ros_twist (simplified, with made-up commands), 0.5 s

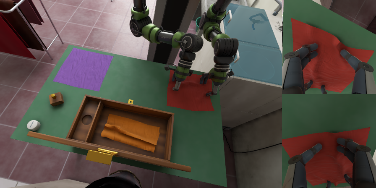R 387 78 16, -2 1 -100, -100 1 2, 38, tips 0 -27 144, 12 28 146, -12 27 146. L 367 247 17, 0 0 -100, 95 32 0, 60, tips 0 40 146, 12 -37 147, -12 -38 147. Base. Camera 833 -68 651, -48 -3 -88, -20 98 8

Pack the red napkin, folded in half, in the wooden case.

right_twist: {linear: {x: 0.000, y: 0.000, z: 0.000}, angular: {x: 0.00, y: 0.00, z: 0.00}}
right_gripper: {position: 0.031}
right_thumb: {thumb_x: 0.000, thumb_y: 0.005, thumb_z: 0.001}
right_index: {index_x: 0.000, index_y: -0.010, index_z: -0.001}
right_middle: {middle_x: 0.000, middle_y: -0.008, middle_z: 0.001}
left_twist: {linear: {x: 0.000, y: 0.000, z: 0.000}, angular: {x: 0.00, y: 0.00, z: 0.00}}
left_gripper: {position: 0.024}
left_thumb: {thumb_x: 0.000, thumb_y: -0.033, thumb_z: -0.007}
left_index: {index_x: 0.000, index_y: 0.029, index_z: -0.004}
left_middle: {middle_x: 0.000, middle_y: 0.030, middle_z: -0.004}
cmd_vel: {linear: {x: 0.000, y: 0.000}, angular: {z: 0.000}}
